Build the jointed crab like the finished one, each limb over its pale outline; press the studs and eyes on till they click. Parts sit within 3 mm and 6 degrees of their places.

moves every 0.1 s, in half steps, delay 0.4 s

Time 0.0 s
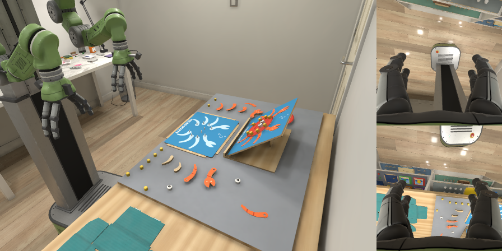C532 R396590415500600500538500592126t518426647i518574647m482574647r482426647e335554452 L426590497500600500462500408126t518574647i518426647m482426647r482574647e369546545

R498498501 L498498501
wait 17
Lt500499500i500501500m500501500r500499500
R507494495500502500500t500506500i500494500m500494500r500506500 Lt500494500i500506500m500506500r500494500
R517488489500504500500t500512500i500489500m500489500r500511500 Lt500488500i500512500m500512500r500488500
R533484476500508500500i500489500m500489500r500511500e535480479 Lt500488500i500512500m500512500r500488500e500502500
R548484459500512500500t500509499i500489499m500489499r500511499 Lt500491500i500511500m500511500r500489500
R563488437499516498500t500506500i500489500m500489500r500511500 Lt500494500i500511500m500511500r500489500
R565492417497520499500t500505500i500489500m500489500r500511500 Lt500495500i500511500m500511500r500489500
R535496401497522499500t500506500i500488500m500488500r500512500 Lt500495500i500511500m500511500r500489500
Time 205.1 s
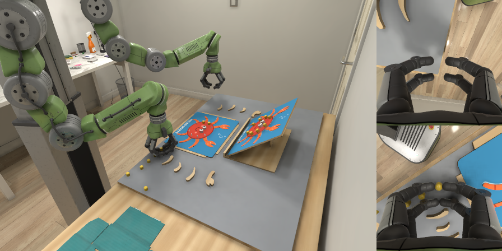C532 R465640432500600500588500548012t518485631i518513630m482507631r482493631e394596408 L525624550501600500407501537019t518517631i518483631m482483630r482517630e454573523

R497488499t500506497
R506478504502502499500i500492496m500493496r500507496
R521470513502506499500
R544470529500514500500
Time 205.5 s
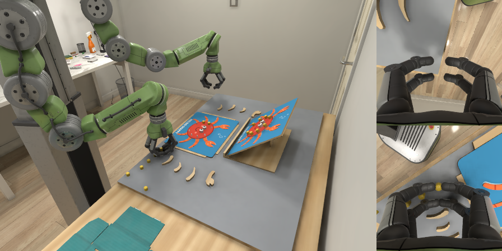C532 R465640432500600500588500548008t518487630i518511630m482505630r482493630e394596408 L525624550501600500407501537019t518517631i518483631m482483630r482517630e454573523

R575474551500524500500
R596482566500530500500
R602492570500532500500
R587500559502526499500
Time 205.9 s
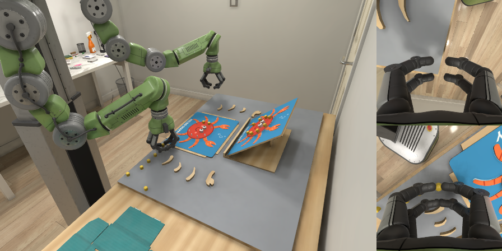C532 R470634436500600500590500543007t518488630i518511630m482505630r482493630e401594410 L525624550501600500407501537019t518517631i518483631m482483630r482517630e454573523

R557502539501518497500
R527504519501510497500
R507504506
R500504500
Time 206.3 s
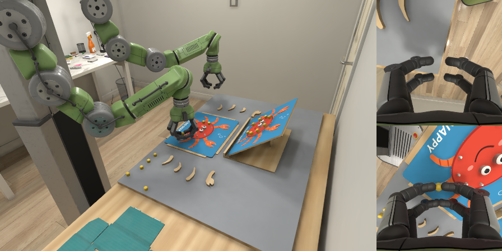C532 R491633450499600500597501523007t518488630i518511630m482505630r482493630e422589420 L526625550501600500407501537019t518517631i518483631m482483630r482517630e454573523

R497502499
hold
hold
R499500498
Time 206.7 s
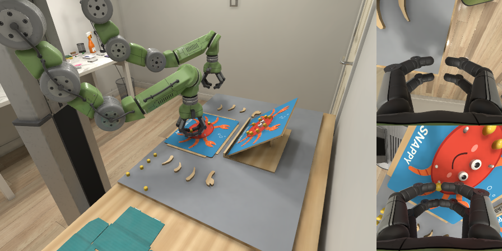C532 R495634452500600500598500519007t518488630i518511630m482505630r482493630e426588422 L525624550501600500407501537019t518517631i518483631m482483630r482517630e454573522

hold
hold
hold
R497502499
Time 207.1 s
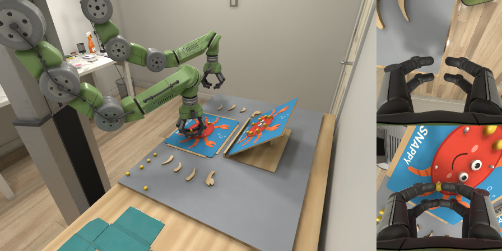C532 R495634453500600500598500519007t518488630i518511630m482505630r482493630e426588422 L526624550501600500407501537019t518517631i518483631m482483630r482517630e454573523

R497508499
R497508499
R497508499
R499506498
R497506499
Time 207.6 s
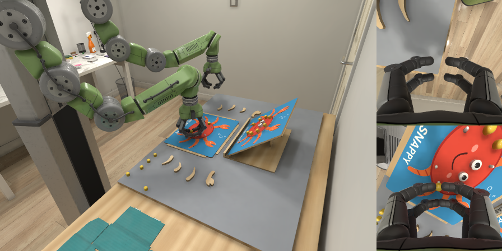C532 R495635452500600500598500519007t518488630i518511630m482505630r482493630e426588422 L525624550501600500407501537019t518517631i518483631m482483630r482517630e454573523

hold
hold
hold
hold
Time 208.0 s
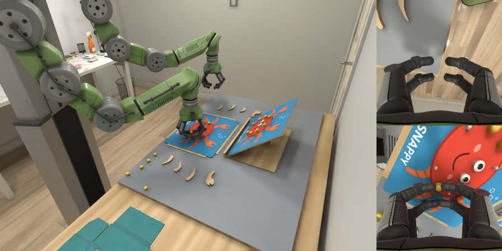C532 R495637453500600500598500519007t518488630i518511630m482505630r482493630e425588422 L526624550501600500407501537019t518517631i518483631m482483630r482517630e454573523

hold
R498498496
hold
R498500496t500505498i500491495
hold
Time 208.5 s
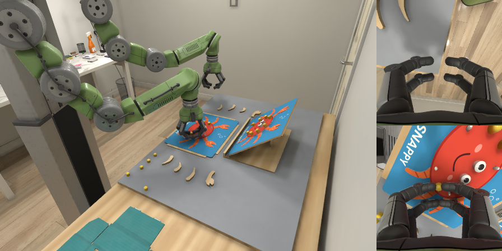C532 R495637453500600500598500519007t518488630i518511630m482505630r482493630e425588422 L526624550501600500407501537019t518517631i518483631m482483630r482517630e454573523

hold
Rt500504498i500493496m500494497r500506497
R498494496t500501499i500497499m500498499r500502499
R498486494t500499500i500501500m500501500r500499500
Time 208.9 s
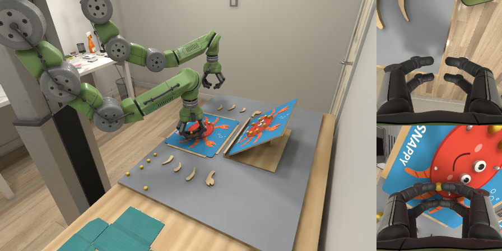C532 R495637452500600500598500519007t518488630i518511630m482505630r482493630e425588422 L525624550501600500407501537019t518517631i518483631m482483630r482517630e454573523

R498480494t500499500
R498486496502502499500t500498500i500502500m500502500r500498500
Rt500498500i500502500m500502500r500498500
R497498499500500500500t500496500i500504500m500504500r500496500
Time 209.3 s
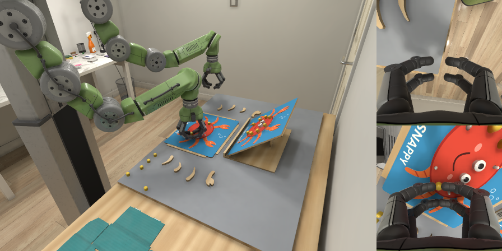C532 R495635452500600500598500519010t518486631i518512630m482506630r482492630e425588422 L526624550501600500407501537019t518517631i518483631m482483630r482517630e454573523

Rt500498500i500503500m500505500r500495500
Rt500500499i500501500m500507500r500494500
Rt500501500
Rt500507500i500495500m500495500r500504500
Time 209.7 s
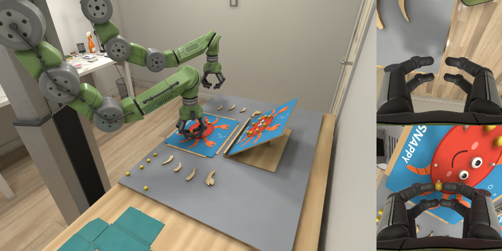C532 R495634452500600500598500518014t518484631i518514630m482508630r482490630e425588422 L525624550501600500407501537019t518517631i518483631m482483630r482517630e454573523

R498498501m500495500r500504500
R498500501t500506500i500495500r500505500
Rt500504500i500495500m500495500r500505500
R497500499500498500500t500504500i500495500m500495500
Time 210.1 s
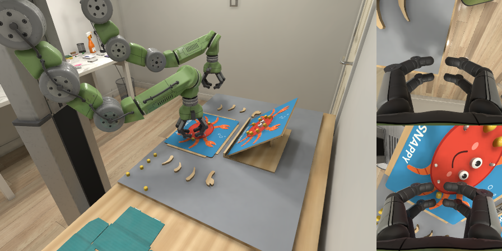C532 R495634452500600500598500518011t518487631i518514631m482512630r482487630e425588422 L526624550501600500407501537019t518517631i518483631m482483630r482517630e454573523

R497502499i500495500r500505500
R497506499t500504500i500495500r500504500
R497514499t500501499i500497499m500497499r500503499
R499520498t500503497i500494496m500493496r500507496
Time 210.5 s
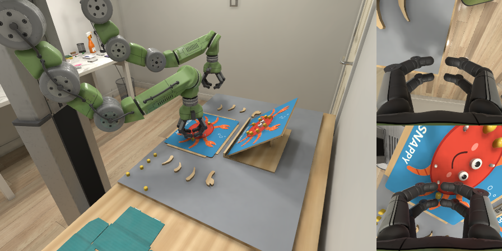C532 R495635452500600500598500519001t518492631i518509631m482507631r482492630e425588422 L526624550501600500407501537019t518517631i518483631m482483630r482517630e454573523

R497528499t500502498i500496497m500495497r500504497
R497534497m500495498r500504499
R494532496t500502501i500497499r500503501
Rt500503501i500495498m500493498r500505500
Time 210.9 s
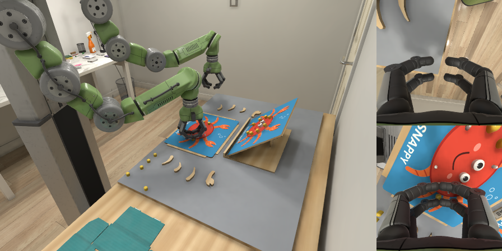C532 R495637452500600500598500519000t518494630i518506631m482506631r482494630e425588422 L525624550501600500407501537019t518517631i518483631m482483630r482517630e454573523

hold
hold
R494536496
R494540496
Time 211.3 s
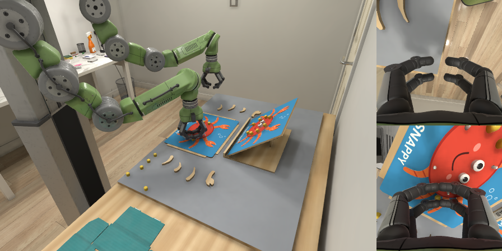C532 R496637452501600501598498519000t518494628i518506629m482506629r482494628e426588422 L525624550501600500407501537019t518517631i518483631m482483630r482517630e454573523

R494540496
hold
hold
R494546496
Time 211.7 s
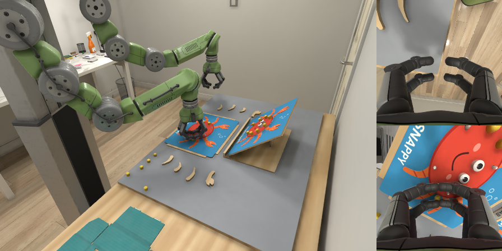C532 R496637452502600501598498519000t518494627i518506629m482506629r482494627e426588422 L525624550501600500407501537019t518517631i518483631m482483630r482517630e454573523

R494550496
hold
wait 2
R494536496
R494524496
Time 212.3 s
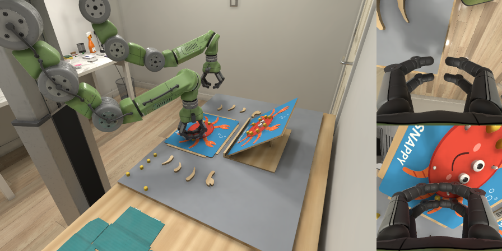C532 R496638452502600501598498519000t518493627i518506629m482506628r482493626e426588422 L524624550501600500407501537019t518517631i518483631m482483630r482517630e454573523

R494514496
R494504496
R495504498
Rt500503500
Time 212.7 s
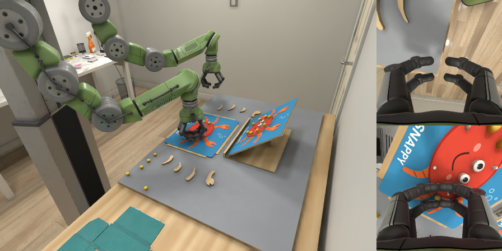C532 R496637452502600501598498519000t518494627i518506629m482506628r482494627e426588422 L525624550501600500407501537019t518517631i518483631m482483630r482517630e454573523

Rm500493497r500506499
R495506498
hold
hold
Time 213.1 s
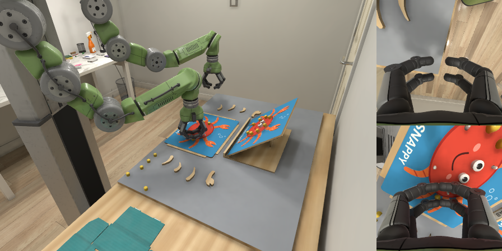C532 R496637452500600500598500519000t518494629i518506630m482506630r482494629e426588422 L526624550501600500407501537019t518517631i518483631m482483630r482517630e454573523

R499500498
hold
R497500499r500505498
Rt500503498m500492495r500505497
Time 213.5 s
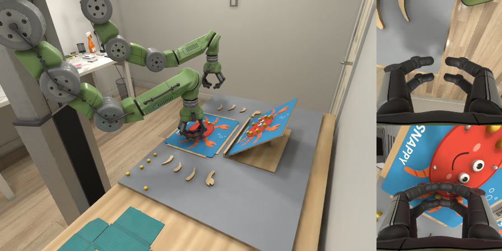C532 R495637452500600500598500519000t518494629i518506630m482506631r482494629e426588422 L525624550501600500407501537019t518517631i518483631m482483630r482517630e454573523

Ri500494496r500506497
Rt500500499i500497498m500496497r500502498
Rt500499500i500499499m500498498r500500499
Rt500494500i500506500m500505499r500494500
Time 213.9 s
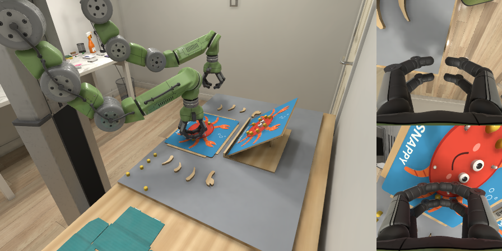C532 R495637452500600500598500519000t518494630i518506630m482506631r482494630e426588422 L526624550501600500407501537019t518517631i518483631m482483630r482517630e454573523

Rt500489501i500511500m500512500r500489501
Rt500488501i500512500m500513500r500488501
Rt500492501r500489502
Rt500497500m500504500
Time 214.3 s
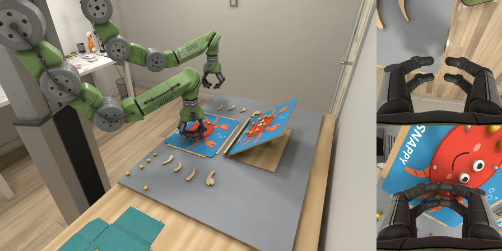C532 R495637452500600500598500519000t518492630i518507630m482507630r482493629e426588422 L525624550501600500407501537019t518517631i518483631m482483630r482517630e454573523

Ri500501500
Rt500501500
R498502496r500500501
R496504495
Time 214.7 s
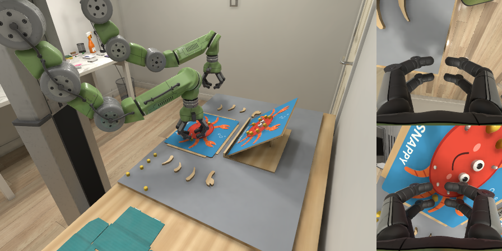C532 R495637452500600500598500519021t518481631i518518630m482519630r482481630e426588422 L525624550501600500407501537019t518517631i518483631m482483630r482517630e454573523

R496500495t500501500i500499500m500499500r500502501
R497492497r500503500
R499484498
R497482499
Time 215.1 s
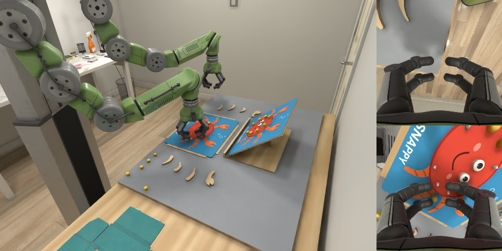C532 R495637452500600500598500519021t518482631i518518630m482519631r482479631e425588422 L525624550501600500407501537019t518517631i518483631m482483630r482517630e454573523

R497486499
hold
hold
R497500497502500499500r500501499
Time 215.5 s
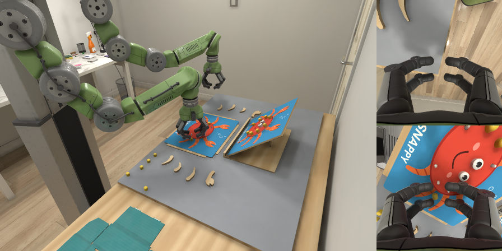C532 R495635452500600500598500519019t518483631i518518630m482518630r482482631e425588422 L526624550501600500407501537019t518517631i518483631m482483630r482517630e454573523

R493498499512498502500t500501499i500498499m500498499r500503498
R488498498523494504500t500503498i500495498m500495498r500506497
R488500496530492505500t500501500i500499500m500499500r500501500
R486504497528492506500t500502499i500497499m500496499r500503499
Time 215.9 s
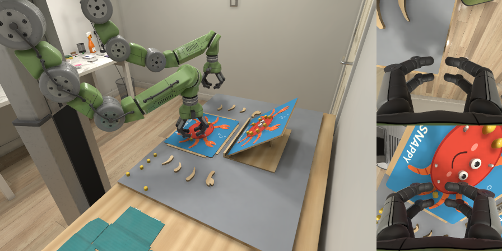C532 R495634452500600502598500519019t518483631i518518630m482518630r482482631e425588422 L526624550501600500407501537019t518517631i518483631m482483630r482517630e454573523

R490506497517494504500t500499501i500502501m500502501r500498501
R496510500i500502501r500498501
R498512501m500502501
R499510498i500501501
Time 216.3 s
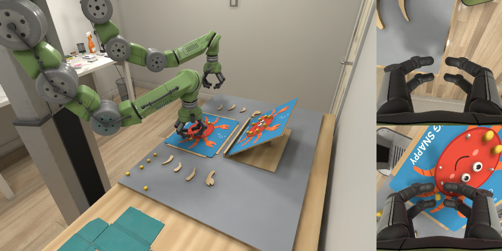C532 R493634452496598521597499524014t518485630i518515629m482515629r482486629e423590417 L525624550501600500407501537019t518517631i518483631m482483630r482517630e454573523

R497508499
hold
R497502497
hold
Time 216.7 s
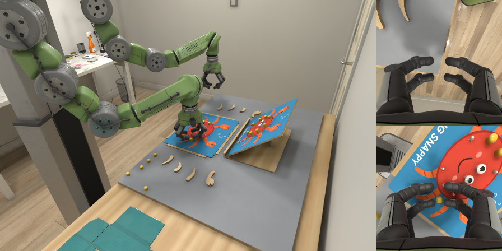C532 R493637452495598521597499525017t518484630i518516630m482516630r482484630e423590417 L526624550501600500407501537019t518517631i518483631m482483630r482517630e454573523

hold
R497500499
hold
hold
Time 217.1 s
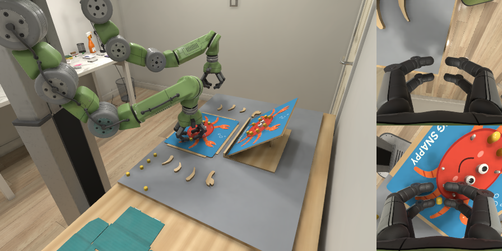C532 R492637452495598521597499525017t518484630i518517630m482516630r482484630e423590417 L525624550501600500407501537019t518517631i518483631m482483630r482517630e454573523

Rt500505500m500495500r500504500
hold
Rt500505500r500504500
Rt500503500m500495500r500505500
Rt500503500m500498500r500500501
Rt500503500m500501500r500499500
Rt500503500m500501500
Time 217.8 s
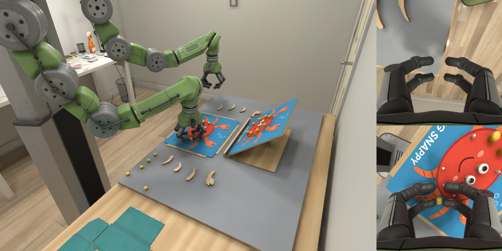C532 R492637452495598521597499525013t518488630i518517630m482512630r482487630e423590417 L526624550501600500407501537019t518517631i518483631m482483630r482517630e454573523

Rt500503500
Rt500503500
Rt500503500
Rt500499499i500497499m500496498r500503499
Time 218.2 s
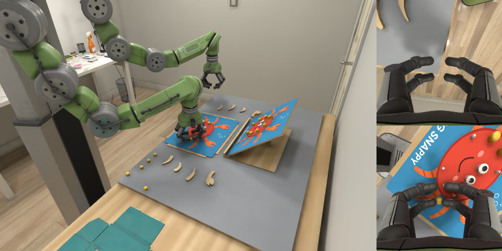C532 R492637452495598521597499525009t518492630i518517631m482512631r482487631e423590417 L525624550501600500407501537019t518517631i518483631m482483630r482517630e454573523

Rt500500498i500494497m500494497r500506497
hold
Ri500495498
hold
Rt500501499i500498499m500494497r500506497
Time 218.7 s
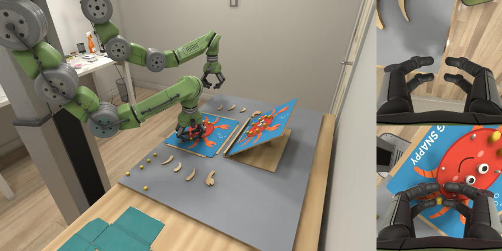C532 R493637452495598521597499525006t518494629i518516630m482511630r482487630e423590417 L526624550501600500407501537019t518517631i518483631m482483630r482517630e454573523

Ri500498499m500493497r500507497
Rt500502499i500497499m500492496r500508496
hold
hold
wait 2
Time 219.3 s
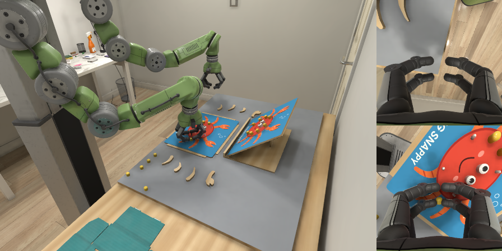C532 R492637452495598521597499525000t518495628i518511627m482511630r482487630e423590417 L525624550501600500407501537019t518517631i518483631m482483630r482517630e454573523

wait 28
R499496498
R499492498
R497486499
R497482499
R497482499 L497496499
R497484499
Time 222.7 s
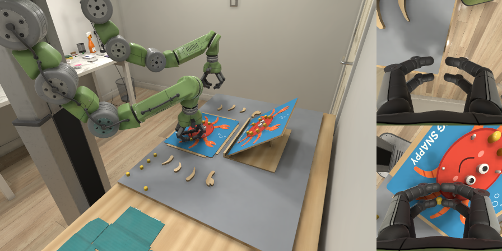C532 R493637452495598521597499525000t518496628i518510628m482511630r482487630e423590417 L525624550501600500407501537019t518517631i518483631m482483630r482517630e454573523

R497488499
hold
hold
hold
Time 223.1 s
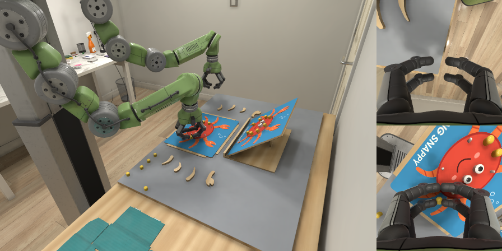C532 R492634452495598521597499525000t518496628i518510628m482511630r482487630e423590417 L526624550501600500407501537019t518517631i518483631m482483630r482517630e454573523

R498498494503496501500
R498494490503490501500
R498492484501480502500
R498494473500470500500
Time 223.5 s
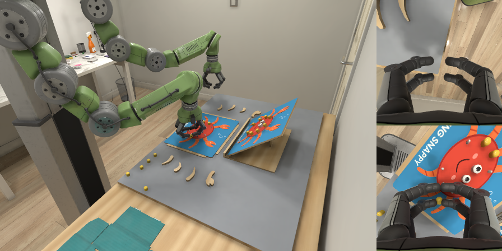C532 R492633452495598521597499525000t518496628i518510628m482511630r482487630e423590417 L526624550501600500407501537019t518517631i518483631m482483630r482517630e454573523

R497494462500458500500
R497492456503448501500
R495494450503440503500
R495494446503436503500
